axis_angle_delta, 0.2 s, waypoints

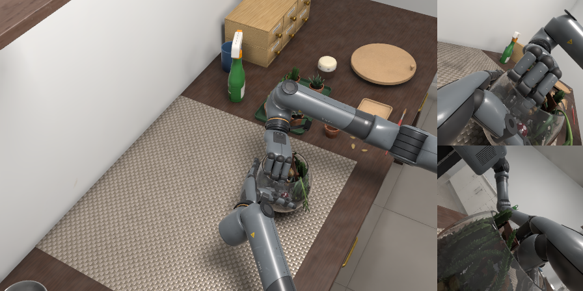R 609 -121 109, -5 57 -82, -49 70 52, 0, tips 15 39 124, 24 58 125, 6 45 63, -14 43 56. L 609 -134 83, -46 -78 -43, -86 51 0, 96, tips 23 31 113, 33 -138 103, 6 -134 118, -20 -127 113. Camera 252 740 1206, 36 -59 -72, -86 -50 -2

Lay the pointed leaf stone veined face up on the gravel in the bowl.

right position: 0.0 0.0 0.0; thumb: 0.2 0.7 -0.3; index: -0.1 -0.7 -0.3; middle: 0.0 -0.1 0.3; ring: 0.0 -0.1 0.3
left position: -0.2 -0.1 -0.1; rotation: 0.51 0.28 -0.82 0.2; thumb: 0.0 -0.1 0.0; index: 0.0 0.1 0.1; middle: 0.0 0.0 0.0; ring: 0.0 0.0 0.0
